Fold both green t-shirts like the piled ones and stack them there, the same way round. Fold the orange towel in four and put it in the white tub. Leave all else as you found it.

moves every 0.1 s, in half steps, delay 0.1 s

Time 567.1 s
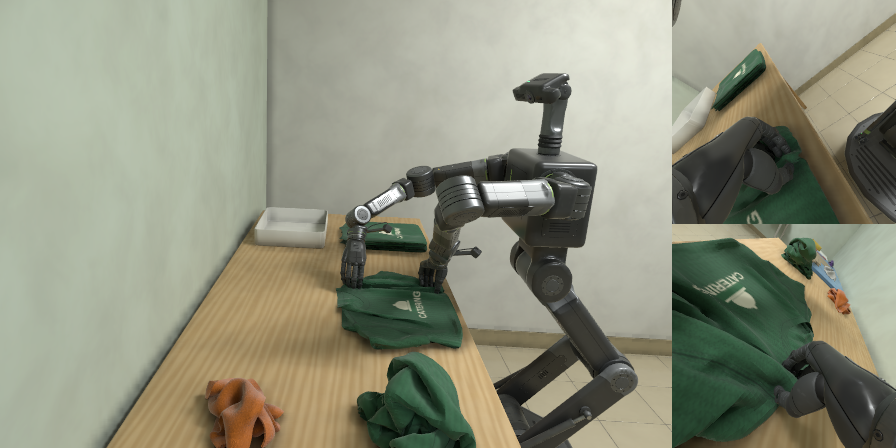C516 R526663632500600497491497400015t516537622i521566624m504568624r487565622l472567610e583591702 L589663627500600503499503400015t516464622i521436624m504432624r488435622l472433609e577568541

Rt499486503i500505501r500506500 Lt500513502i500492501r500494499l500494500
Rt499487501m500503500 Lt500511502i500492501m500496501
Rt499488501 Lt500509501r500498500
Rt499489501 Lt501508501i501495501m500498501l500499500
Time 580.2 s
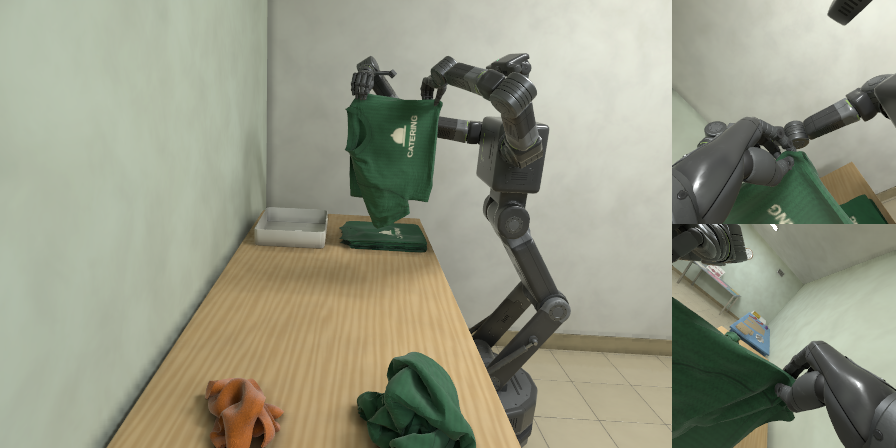C516 R529521730487584448493447416003t515542623i516560626m503558625r487553622l473553610e584546794 L593521726500585553499553415000t519456622i529442626m503442625r487448622l473447609e624509609

B500448500
B501454500
B501459500
B500465500
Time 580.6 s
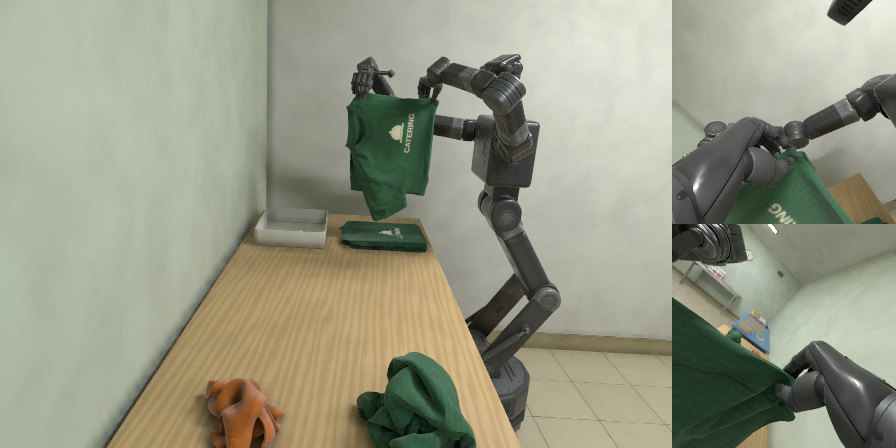C516 R530521750487584448493447416003t515542623i516560626m503558625r487553622l473553610e585546817 L594521746500585553499553415000t519456622i529442626m503442625r487448622l473447609e625509632

B500472501
B500478501
B500485500
B500491500
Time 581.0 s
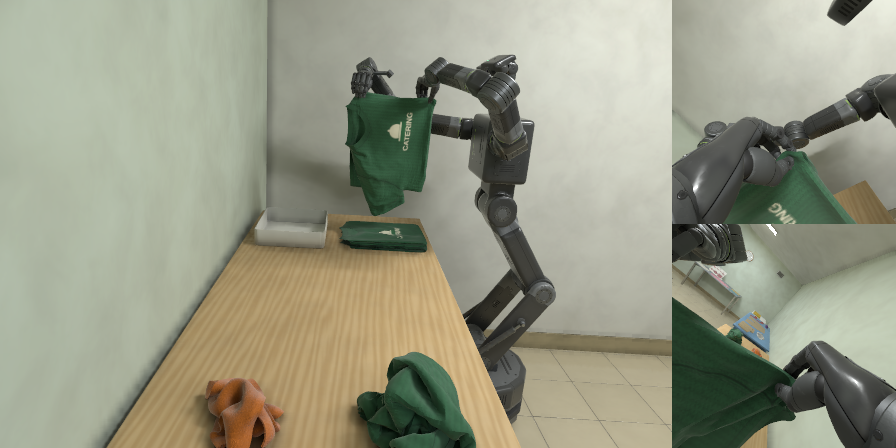C516 R530521764487584448493447416003t515542623i516560626m503558625r487553622l473553610e585546830 L594521760500585553500553415000t519456622i529442626m503442625r487448622l473447609e625509645

hold
hold
hold
hold
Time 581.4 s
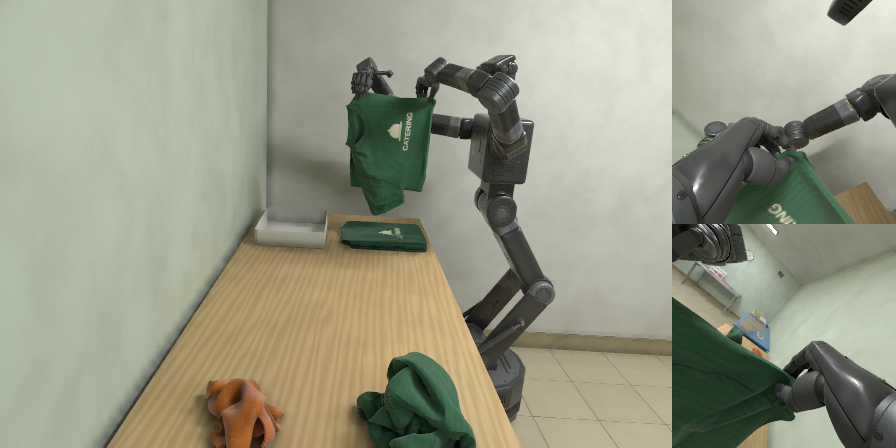C516 R530521765487584448493447416003t515542623i516560626m503558625r487553622l473553610e585546832 L594521761500585553500553415000t519456622i529442626m503442625r487448622l473447609e626509647

hold
hold
hold
hold
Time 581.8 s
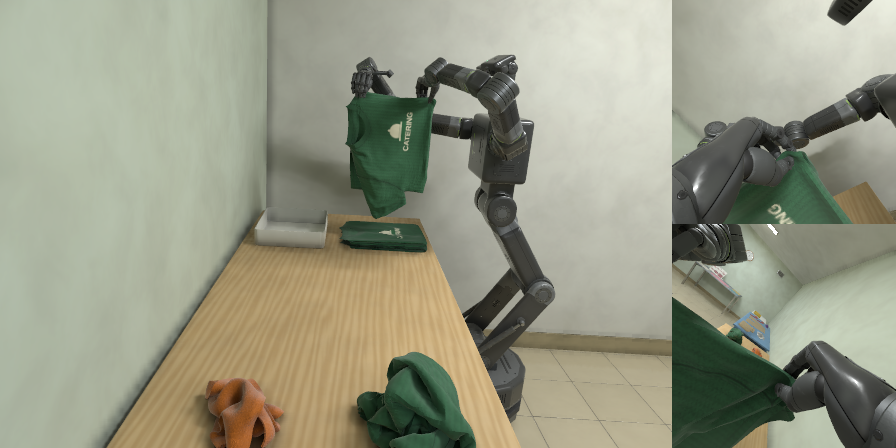C516 R530521765487584448493447416003t515542623i516560626m503558625r487553622l473553610e585546832 L594521761500585553500553415000t519456622i529442626m503442625r487448622l473447609e625509647

hold
hold
hold
hold
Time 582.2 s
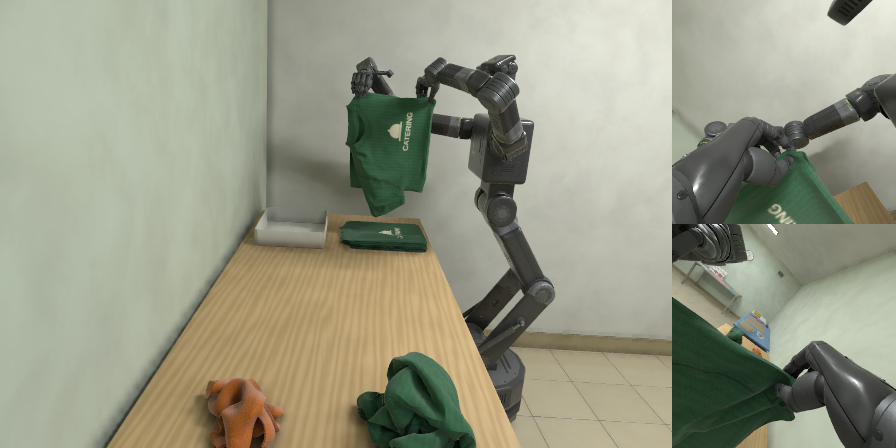C516 R530521765487584448493447415003t515542623i516560626m503558625r487553622l473553610e586546832 L594521761500585553500553415000t519456622i529442626m503442625r487448622l473447609e626509647

hold
hold
hold
hold
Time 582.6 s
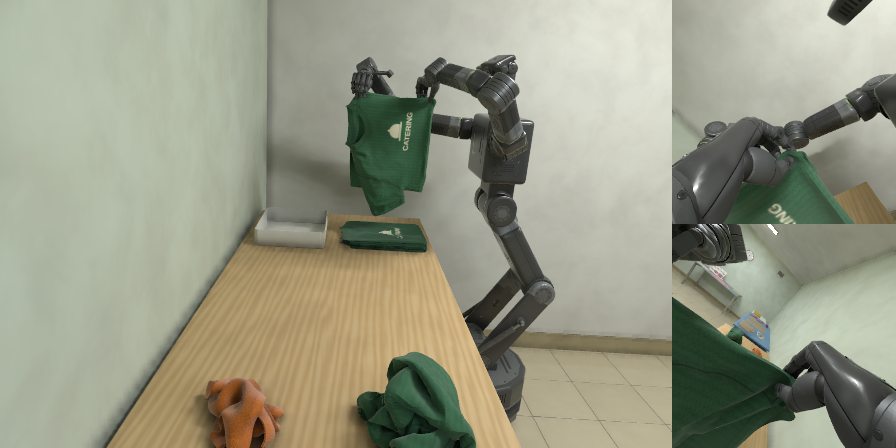C516 R530521765487584448493447416003t515542623i516560626m503558625r487553622l473553610e585546832 L594521761500585553500553415000t519456622i529442626m503442625r487448622l473447609e626509647

hold
hold
hold
hold
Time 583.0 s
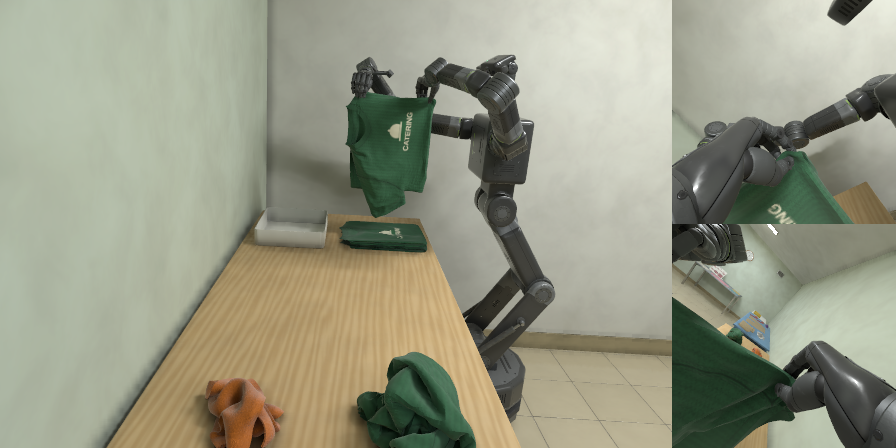C516 R530521765487584448493447415003t515542623i516560626m503558625r487553622l473553610e585546832 L594521761500585553500553415000t519456622i529442626m503442625r487448622l473447609e626509647

hold
hold
hold
hold
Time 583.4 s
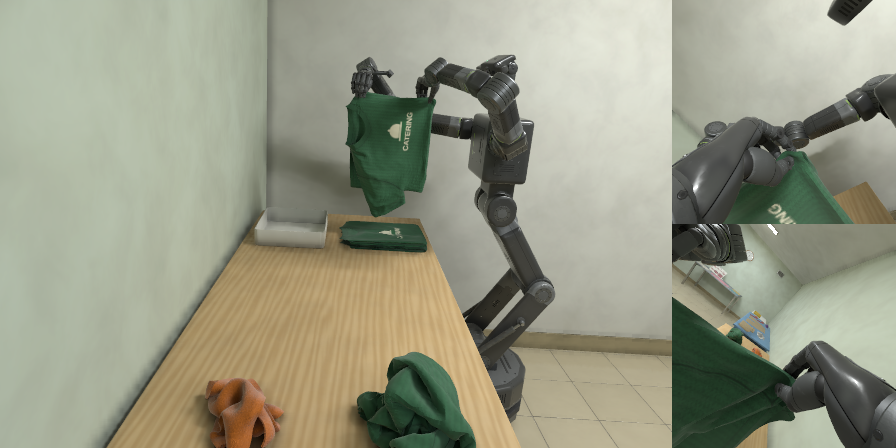C516 R530521765487584448493447415003t515542623i516560626m503558625r487553622l473553610e585546832 L594521761500585553500553415000t519456622i529442626m503442625r487448622l473447609e626509647

hold
hold
hold
hold
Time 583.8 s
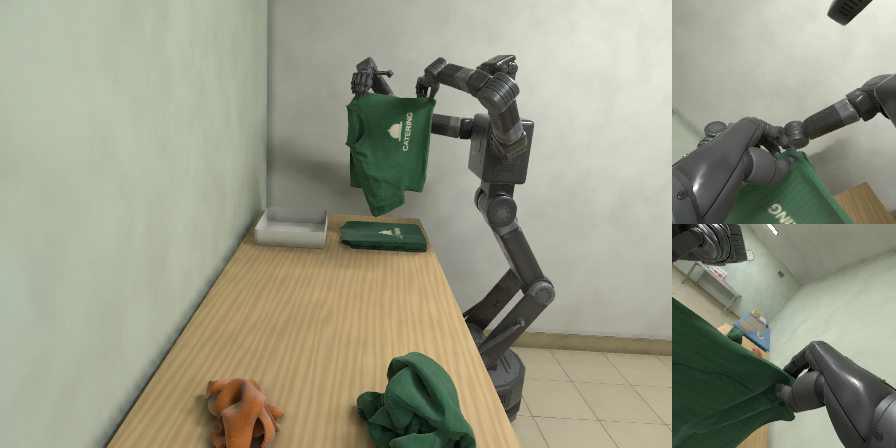C516 R530521765487584448493447415003t515542623i516560626m503558625r487553622l473553610e585546832 L594521761500585553500553415000t519456622i529442626m503442625r487448622l473447609e626509647

hold
hold
hold
hold
R503504529503500499500 L503504529498500499500
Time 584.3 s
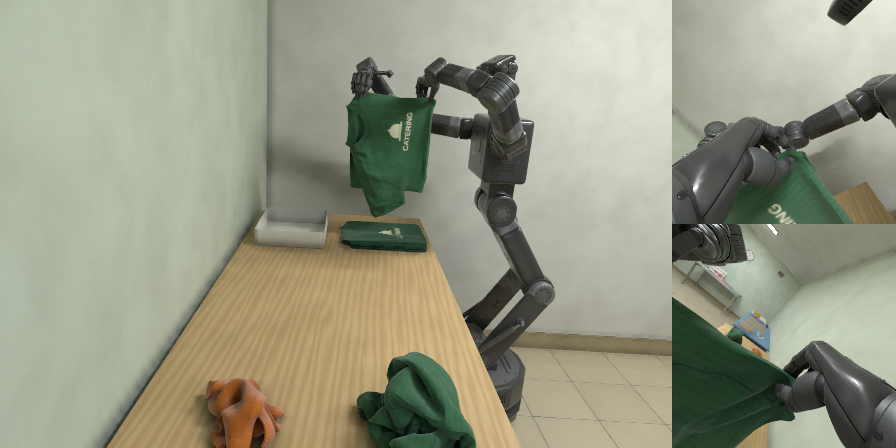C516 R530521765487584448493447415003t515542623i516560626m503558625r487553622l473553610e585546832 L594521761500585553500553415000t519456622i529442626m503442625r487448622l473447609e626509647

R504510556 L504510556496502501500
R502514573503500497500 L504514573494502500500
R502514573505498498500 L503514575494502500500
R505516559507498498500 L504518561494500500500
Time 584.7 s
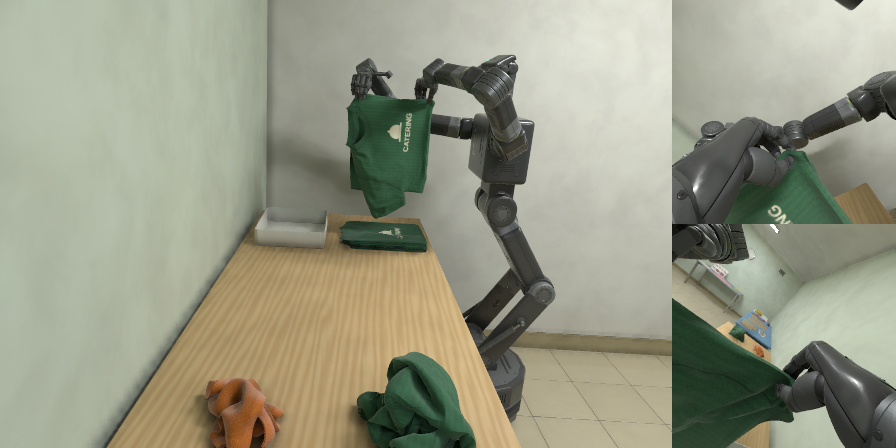C516 R530523773488586450493449414003t515542623i516560626m503558625r487553622l473553610e586548837 L594523770500586551499551414000t519456622i529442626m503442625r487448622l473447609e621504654

R506520544506500500500 L505522546494500500500
R506524536506500500500 L506524538494500500500
R503526533506500500500 L505524534496500501500
R503526510507500498500 L504524512496500501500
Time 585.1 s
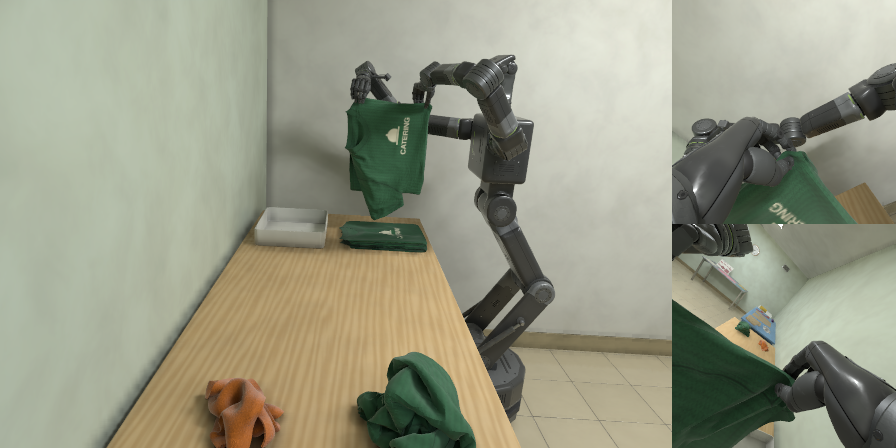C516 R531527784489587453493452413003t515542623i516560626m503558625r487553622l473553610e588550843 L594527780501588547499547412000t519456622i529442626m503442625r487448622l473447609e617498664

R502524484507500498500 L503524486496500501500
R501522466506500500500 L501524466496500501500
R501524460506500500500 L501526460496500501500
R501532456506502500500 L503532456494500500500
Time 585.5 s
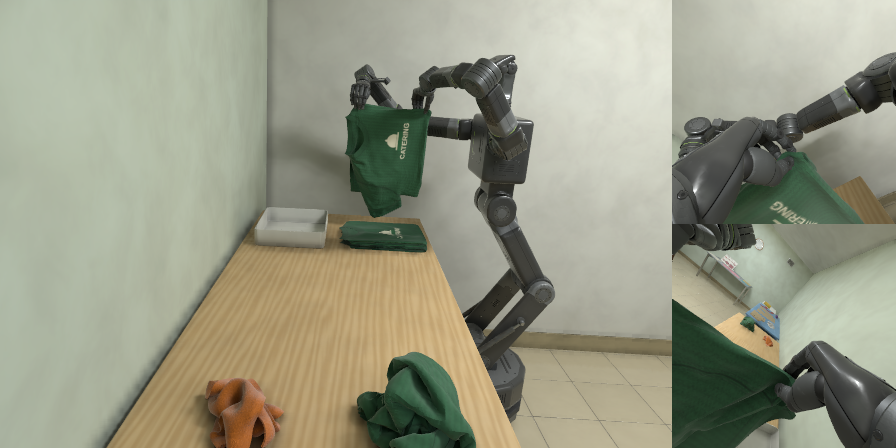C516 R531534784490590457493456410003t515542623i516560626m503558625r487553622l473553610e588553842 L594534780501590543499543410000t519456622i529442626m503442625r487448622l473447609e617499664

R501540449506500500500 L501540454492500499500
R499546449508500501500 L502546452491500501500
R499546449509500499500 L501546449491500501500
R500544447509500499500 L501544449491500501500
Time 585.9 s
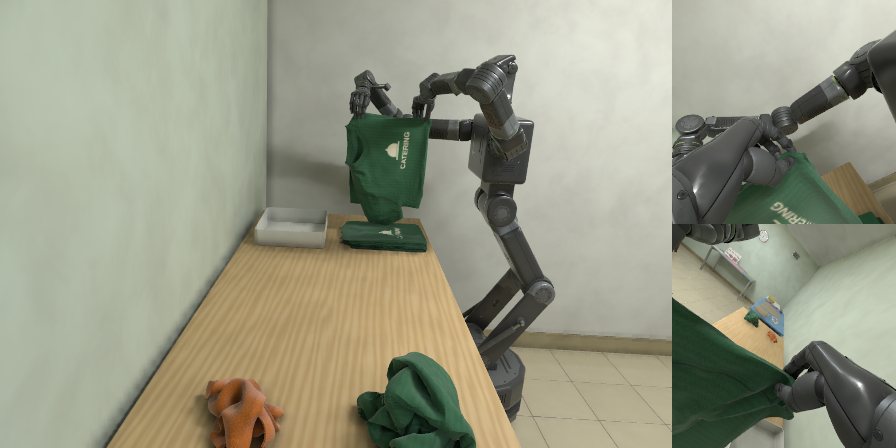C516 R530542774490592462493462408003t515542623i516560626m503558625r487553622l473553610e587557838 L594542770501592539499539408000t519456622i529443626m503442625r487448622l473447609e619503658

R501544448508500501500e497514480 L500544451489500500500
R501544448508502501500 L502546452490500499500
R500546451509502499500 L502546452490500499500
R500544451507500498500 L500546451491500501500
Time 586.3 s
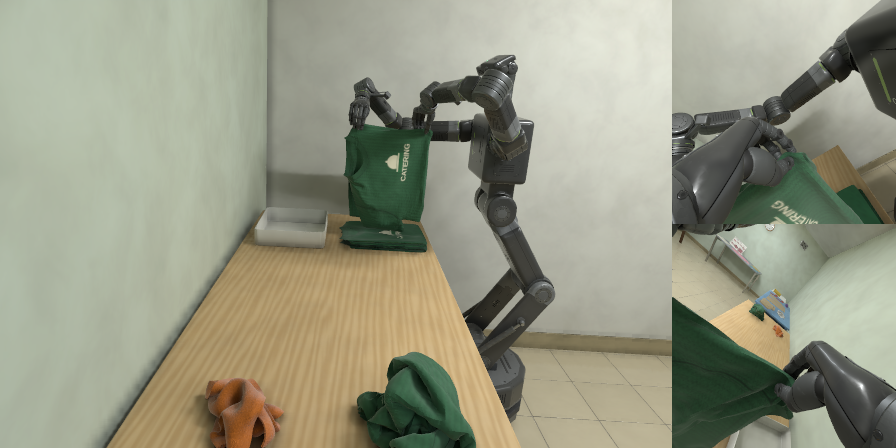C516 R530552763490594468492468406003t515541623i516560626m503558625r487553622l473553610e586560834 L593552759500594533499533406000t519456622i529443626m503442625r487448622l473447609e622507651

R498544451506500500500 L500544451491500501500
R501544449508500501500 L501544454492500499500i491520491
R500546451508500501500 L501544456492502499500r500501500e509532474
R499544453506500500500 L501546456491502501500i492521491e508540471
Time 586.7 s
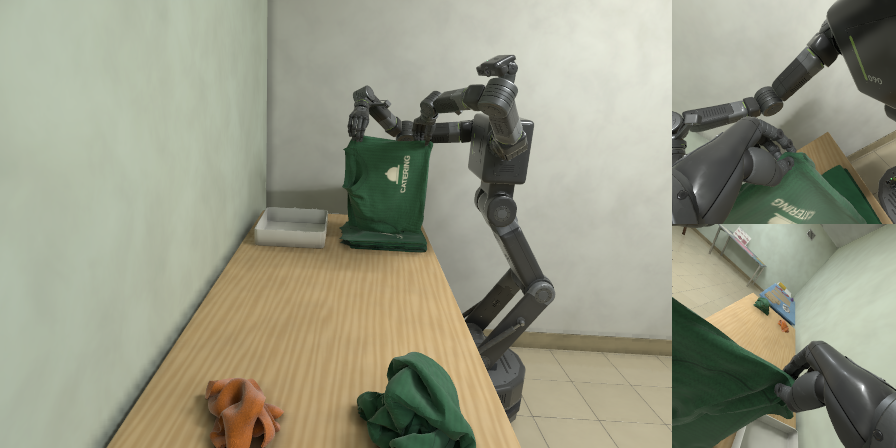C516 R529563752491596474492473404003t516541623i516560626m503558625r487553622l473553610e585563827 L593562749500596527499527404000t518456622i528442626m503443625r487448622l473447609e625513645

R499544453506500500500 L501546456491500501500i494522490m502511495e509548469
R499542453508502501500t505533481 L501544456492500499500i496523490e510548472
R501544454509500499500 L501544454492500499500e514550471
R501544454506500500500e500494468 L501544454491500501500t503469482e517548476
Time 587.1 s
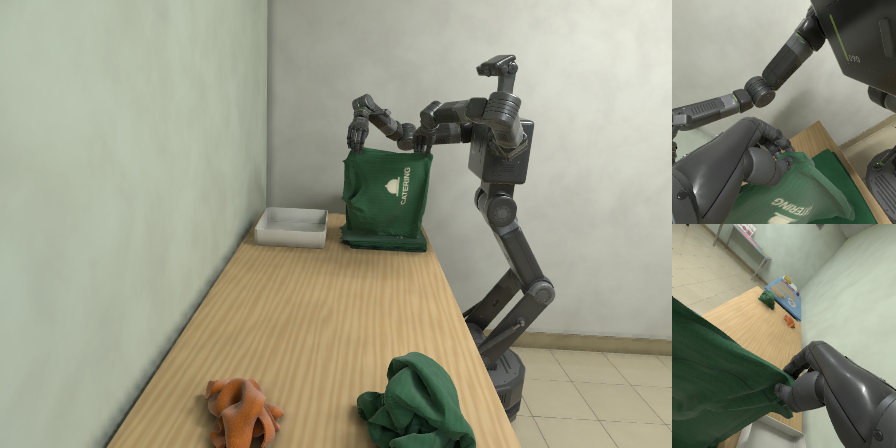C516 R529571743491597479492478403003t516541623i516560626m503558625r487553622l473553610e585565819 L592571740500597523498523403000t517455622i526442626m504442626r487449622l473447609e627522638

R500544451506500500500e498484474 L501544456491500501500m500512494e515550476
R499542453506502500500e497476471 L503544456491500501500e518548479
R500540458506500500500r500499500e500478468 L502542458492500499500e520546479
R500524475e501486479 L502524475494500500500e513528488
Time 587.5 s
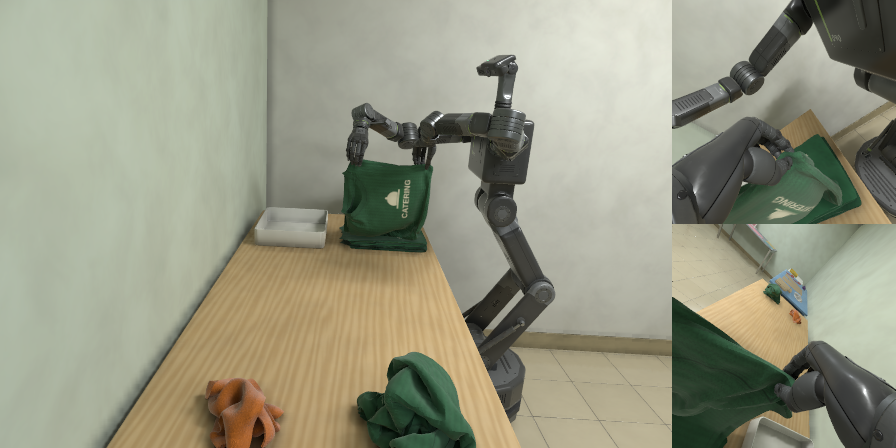C516 R528583731492599485492484402003t516541623i516560626m503558625r487553622l473553610e585562813 L592583728500599516498516401000t516454622i525441626m504442626r487449622l473447609e631533633

R501506492502500501500e500492487
L503498503
L502496505
hold
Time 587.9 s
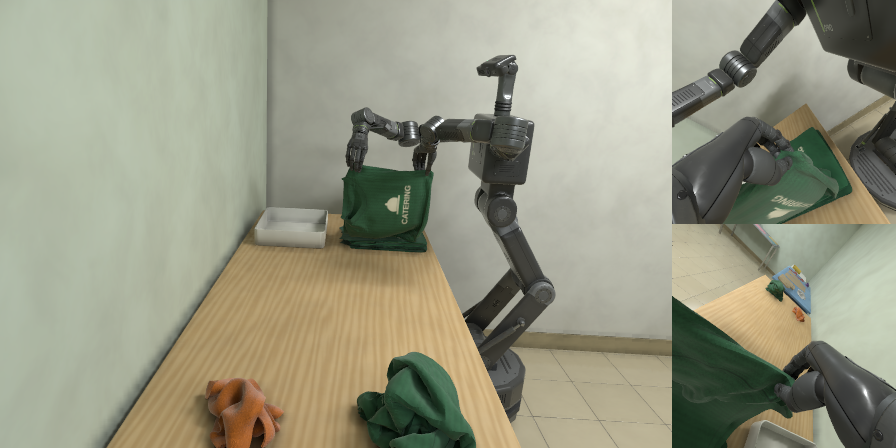C516 R528586727492599487492486401003t516541623i516560626m503558625r487552622l473553610e585561810 L592586724500599514498514401000t516454622i525441626m503442626r487449622l473447609e632536631

hold
hold
hold
hold
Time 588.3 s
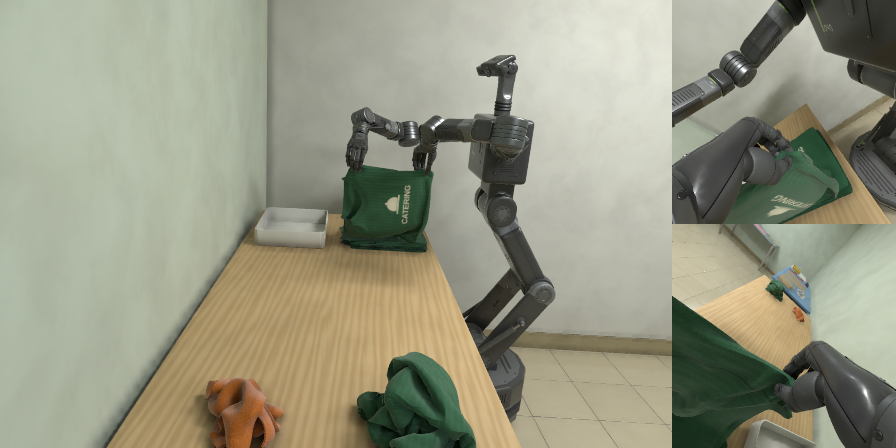C516 R528586728492599487492486401003t516541623i516560626m503558625r487552622l473553610e585561810 L592586724500599514498514401000t516454622i525441626m503442626r487449622l473447609e632536631

hold
hold
hold
hold
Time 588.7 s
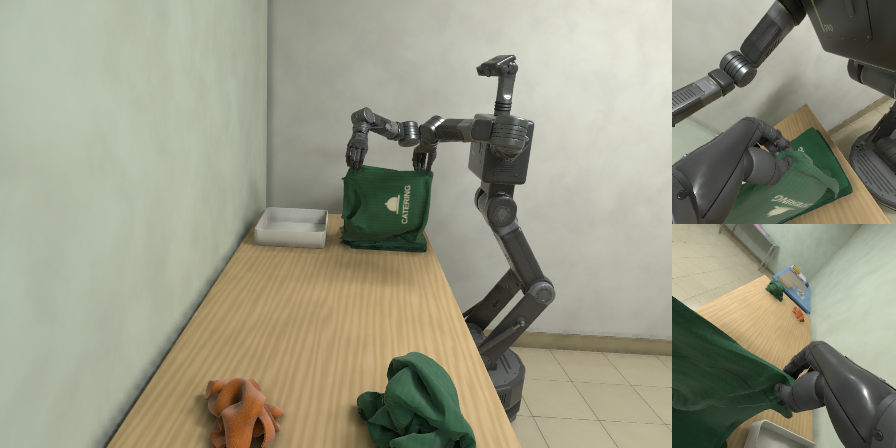C516 R528586728492599487492486401003t516541623i516560626m503558625r487552622l473553610e585561810 L592586724500599514498514401000t516454622i525441626m503442626r487449622l473447609e632536631

hold
hold
hold
hold
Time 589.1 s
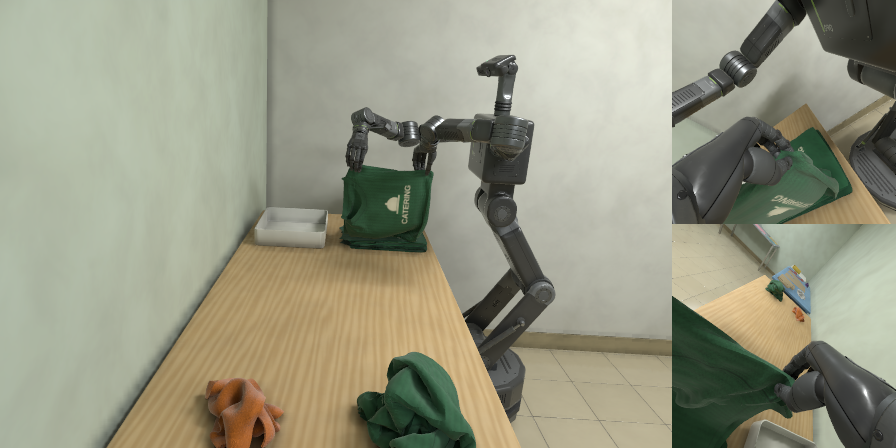C516 R528586728492599487492486401003t516541623i516560626m503558625r487552622l473553610e585561810 L592586724500599514498514401000t516454622i525441626m503442626r487449622l473447609e632536631

hold
hold
hold
hold
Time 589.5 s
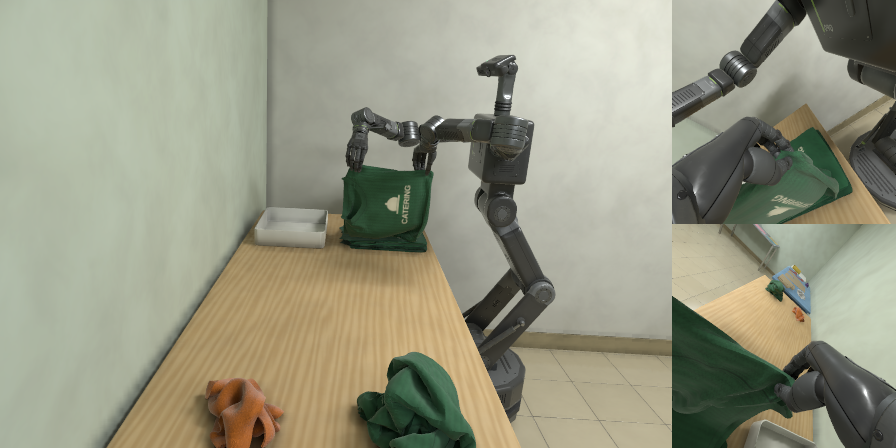C516 R528586728492599487492486401003t516541623i516560626m503558625r487552622l473553610e585561810 L592586724500599514498514401000t516454622i525441626m503442626r487449622l473447609e632536631

hold
hold
hold
hold
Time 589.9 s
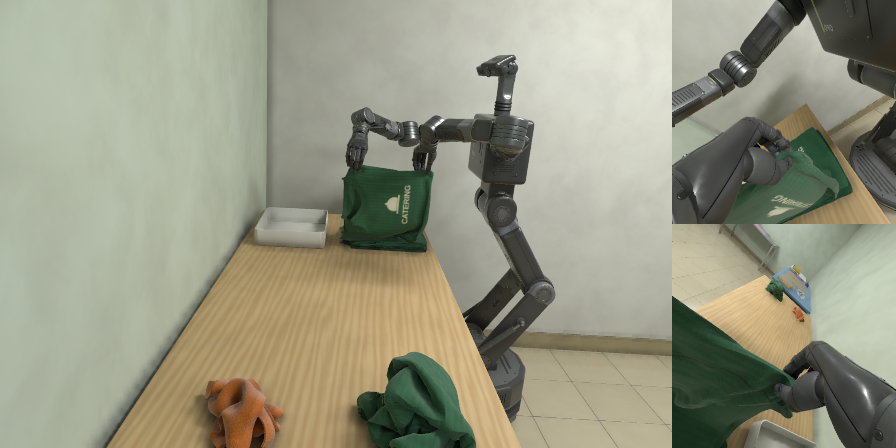C516 R528586728492599487492486401003t516541623i516560626m503558625r487552622l473553610e585561810 L592586724500599514498514401000t516454622i525441626m503442626r487449622l473447609e632536631

hold
hold
hold
hold
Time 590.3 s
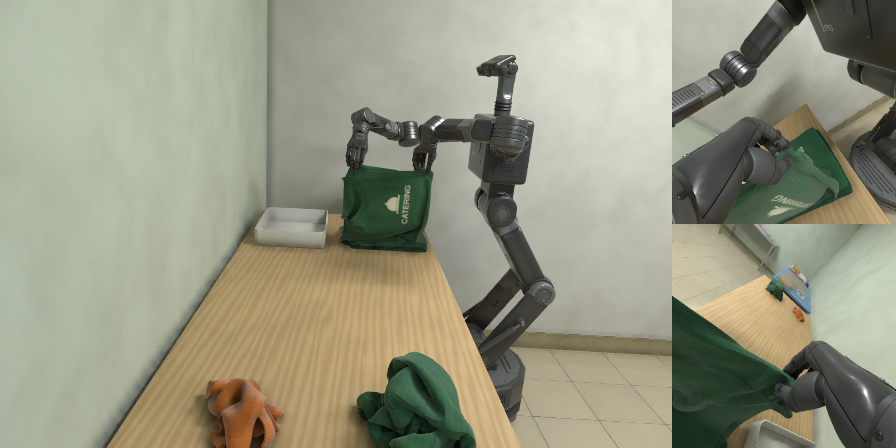C516 R528586728492599487492486401003t516541623i516560626m503558625r487552622l473553610e585561810 L592586724500599514498514401000t516454622i525441626m503442626r487449622l473447609e632536631

hold
hold
hold
hold
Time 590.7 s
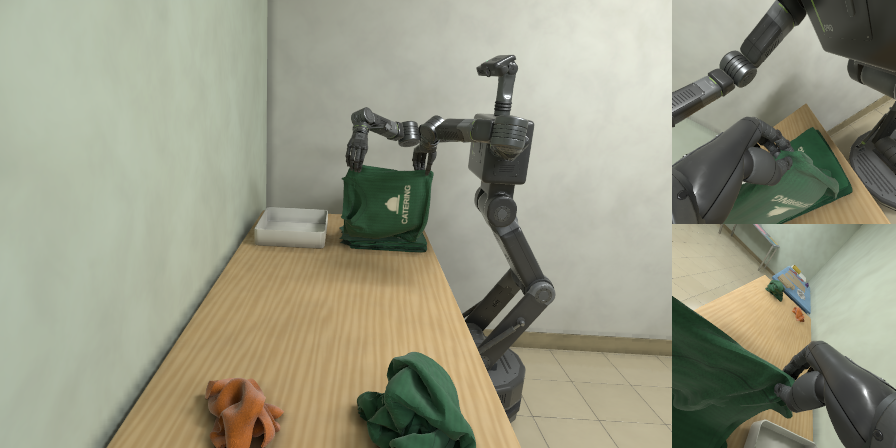C516 R528586728492599487492486401003t516541623i516560626m503558625r487552622l473553610e585561810 L592586724500599514498514401000t516454622i525441626m503442626r487449622l473447609e632536631

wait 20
Le499514497
Le498528495
Le498536493
Le498534495
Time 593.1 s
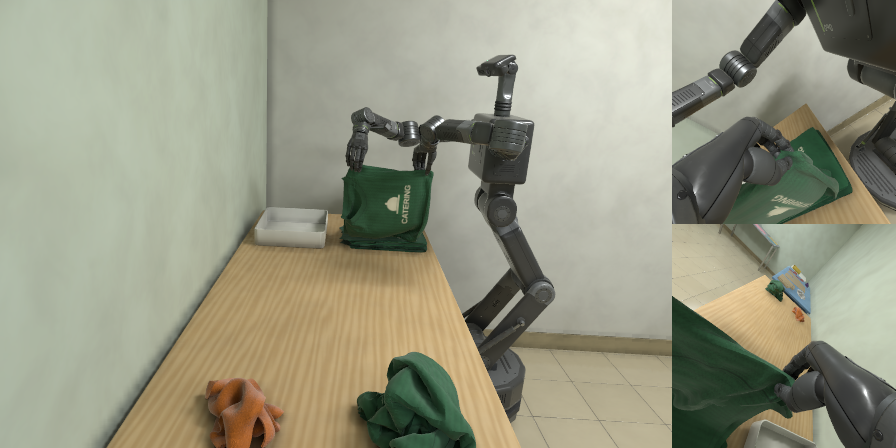C516 R528586728492599487492486401003t516541623i516560626m503558625r487552622l473553610e585560810 L592586724500599514498514401000t516454622i525441626m503442626r487449622l473447609e632539631

Le497532497
Le496528499
Le496530499
Le496530499
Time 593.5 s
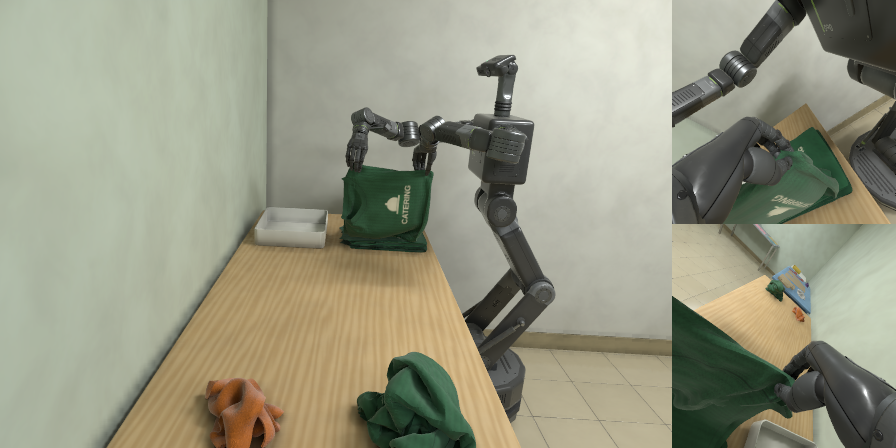C516 R528586728492599487492486401003t516541623i516560626m503558625r487552622l473553610e585561810 L592586724500599514498514401000t516454622i525441626m503442626r487449622l473447609e631545630

Le496530499
Re499496496 Le497530501
Le497530503
Le497532501
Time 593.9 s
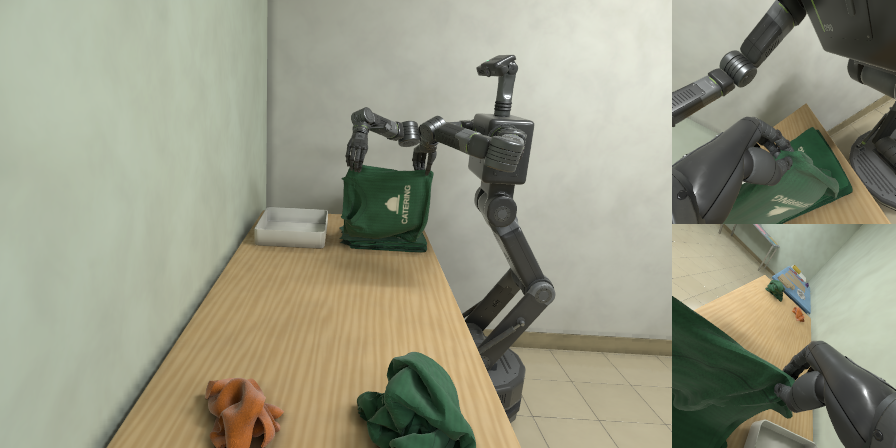C516 R528586728492599487492486401003t516541623i516560626m503558625r487552622l473553610e585560810 L592586724500599514498514401000t516454622i525441626m503442626r487449622l473447609e630552630

Le494532504
Le497532501
Le494534506
Le494536506
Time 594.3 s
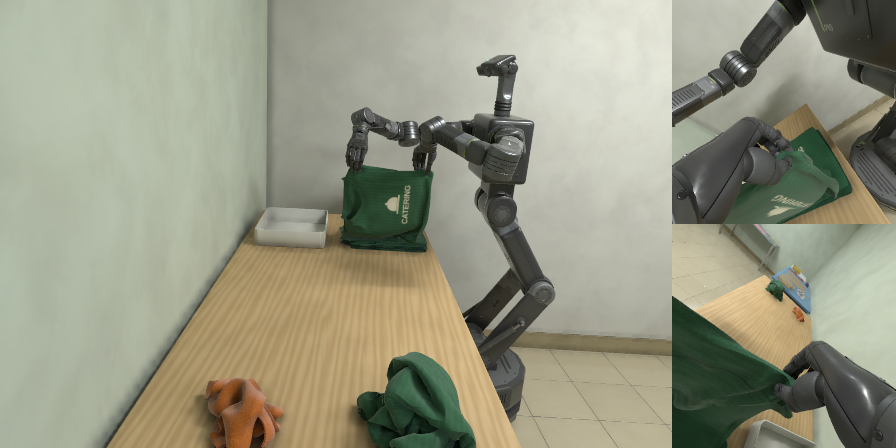C516 R528586728492599487492486401003t516541623i516560626m503558625r487552622l473553610e585560810 L592586724500599514499514401000t516454622i525441626m503442626r487449622l473447609e629558631

Le493538508
Le492542510
Le491546514
Le490550516
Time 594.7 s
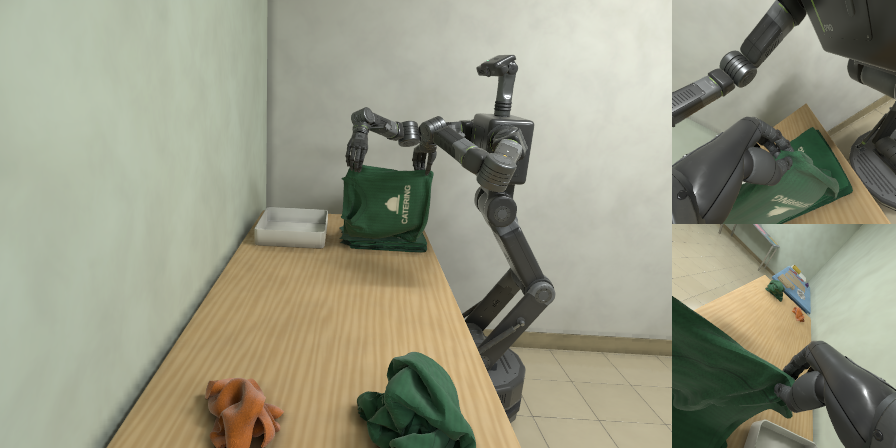C516 R528586728492599487492486401003t516541623i516560626m503558625r487552622l473553610e585560810 L592586724500599514499514401000t516454622i525441626m503442626r487449622l473447609e627566633

Le489554519
R503498503 Le484556526
Le482562532
Le482566538
